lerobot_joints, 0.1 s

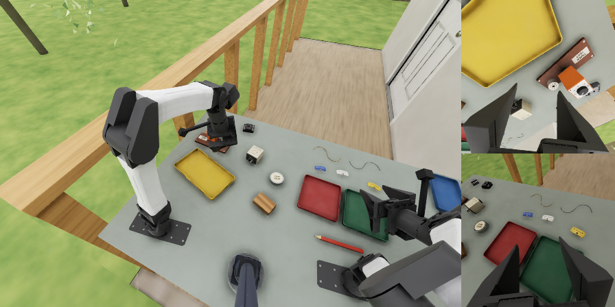R joints -47 -35 153 41 41 118, 302 -335 123, 72 33 -61, 42 -91 1, 75. L joints 20 9 100 58 90 -50, 390 214 98, 21 -8 -97, 92 34 17, 75. Camera -86 20 641, 62 16 -77, 26 -97 0
{"right_j1.pos": -47.2, "right_j2.pos": -35.2, "right_j3.pos": 152.5, "right_j4.pos": 41.0, "right_j5.pos": 41.2, "right_j6.pos": 117.6, "right_grip.pos": 100, "left_j1.pos": 20.3, "left_j2.pos": 8.7, "left_j3.pos": 100.4, "left_j4.pos": 57.7, "left_j5.pos": 89.9, "left_j6.pos": -50.4, "left_grip.pos": 100}

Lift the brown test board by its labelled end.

{"right_j1.pos": -47.2, "right_j2.pos": -35.2, "right_j3.pos": 152.5, "right_j4.pos": 41.0, "right_j5.pos": 41.2, "right_j6.pos": 117.6, "right_grip.pos": 100, "left_j1.pos": 22.8, "left_j2.pos": 17.7, "left_j3.pos": 91.1, "left_j4.pos": 63.2, "left_j5.pos": 91.6, "left_j6.pos": -60.7, "left_grip.pos": 100}
